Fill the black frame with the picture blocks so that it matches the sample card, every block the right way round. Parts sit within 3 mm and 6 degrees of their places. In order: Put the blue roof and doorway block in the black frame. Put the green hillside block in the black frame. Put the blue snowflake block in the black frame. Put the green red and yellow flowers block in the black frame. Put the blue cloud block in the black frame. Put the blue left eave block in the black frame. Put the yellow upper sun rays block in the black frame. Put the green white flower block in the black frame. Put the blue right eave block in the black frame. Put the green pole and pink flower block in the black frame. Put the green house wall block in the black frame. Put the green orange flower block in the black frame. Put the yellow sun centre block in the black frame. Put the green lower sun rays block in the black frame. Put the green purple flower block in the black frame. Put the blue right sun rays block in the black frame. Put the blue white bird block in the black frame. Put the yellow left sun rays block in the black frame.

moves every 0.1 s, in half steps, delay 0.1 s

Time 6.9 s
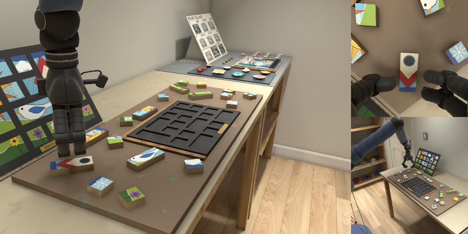C522 R448579399500600500535500406039t500469659i515530660m485530660e537431429

hold
R502496498
R502500498
R502506500
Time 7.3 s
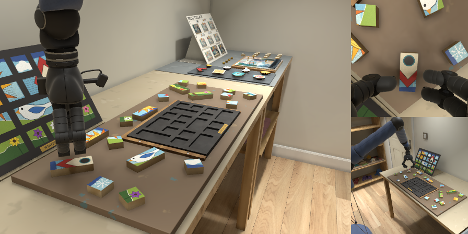C522 R448579399500600500535500406039t500469659i515530660m485530660e537431429

R500516500
R498528500
R498534500
R500526500
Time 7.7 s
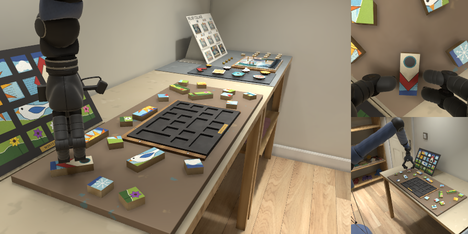C522 R447583399500600500535500406039t500469659i515530660m485530660e535433429

R500516498
R502516498
R504516498
hold
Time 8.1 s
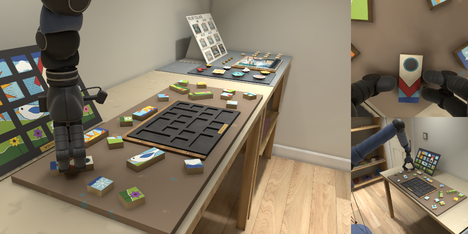C522 R447588399500600500535500406039t500469659i515530660m485530660e533436429

hold
hold
hold
Rt500505500i500495500m500495500
hold
